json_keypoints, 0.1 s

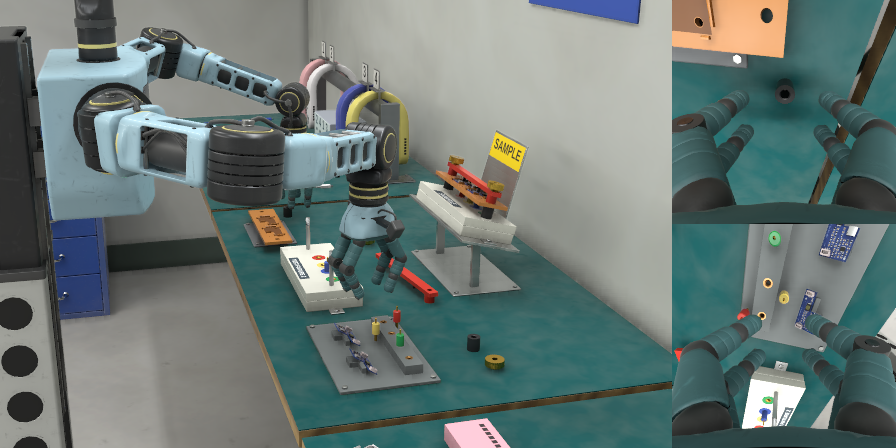R 437 -251 895, 0 0 -100, -96 -27 0, 37, tips 19 -27 131, 19 26 131, -19 26 131, -19 -27 131. L 445 409 844, 0 0 -100, -10 100 0, 60, tips 19 38 131, 19 -38 131, -19 -38 131, -19 38 131. Base. Camera 80 -1548 1436, 22 92 -31, 97 -23 0
{"right": {"points": [436.6, -250.9, 1014.6, 464.0, -243.0, 894.6, 409.2, -258.1, 894.5], "thumb": [18.7, -26.7, 131.0], "index": [18.6, 26.3, 130.7], "middle": [-18.6, 26.1, 131.3], "ring": [-18.6, -26.5, 131.2]}, "left": {"points": [445.4, 409.2, 963.8, 441.3, 448.9, 843.8, 449.1, 369.1, 843.9], "thumb": [18.6, 38.1, 131.2], "index": [18.6, -38.3, 131.3], "middle": [-18.6, -38.4, 131.3], "ring": [-18.6, 38.1, 131.4]}, "base": [0.0, 0.0, 0.000]}

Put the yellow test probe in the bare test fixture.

{"right": {"points": [435.6, -259.6, 986.8, 463.3, -249.4, 867.1, 410.0, -269.4, 866.6], "thumb": [18.7, -26.7, 131.1], "index": [18.6, 26.9, 131.1], "middle": [-18.6, 25.8, 131.3], "ring": [-18.6, -26.6, 131.1]}, "left": {"points": [445.5, 409.4, 963.5, 441.6, 449.1, 843.5, 449.2, 369.5, 843.6], "index": [18.6, -38.7, 131.5], "middle": [-18.6, -38.7, 131.5], "ring": [-18.6, 38.8, 131.5]}}
